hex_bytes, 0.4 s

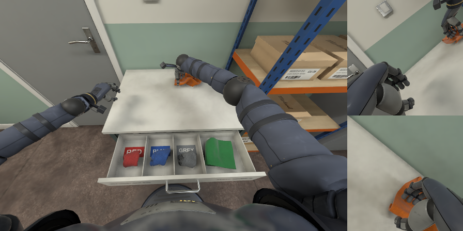R 28 473 669, -1 100 6, -4 -6 100, 40, tips 15 19 125, 22 74 125, 4 75 125, -12 75 121, -27 77 109. L -316 434 485, 17 82 55, -24 58 -78, 27, tips 15 -26 125, 21 -67 126, 4 -68 125, -12 -68 121, -27 -70 109. Base. Head -5 52. Camera 1309, 0 79 62, 100 0 0

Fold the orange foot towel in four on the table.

8007F68BC800800800956800800800800800800800800800800800800800800800800800800800800800B96800800800800800800800800800800800800800800800800800800800800
